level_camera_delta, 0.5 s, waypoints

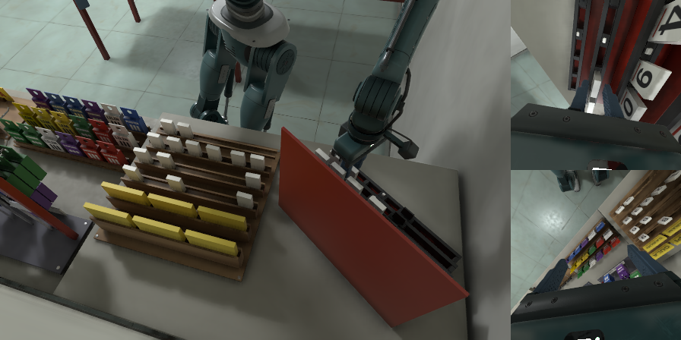R -389 320 654, 0 100 0, 65 0 -76, 110. L 186 590 387, 1 100 1, -80 1 -60, 27. Base. Camera 695, -4 84 55, 100 4 0

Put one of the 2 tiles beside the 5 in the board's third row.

R500500500 L458460548500500500507 B500500500
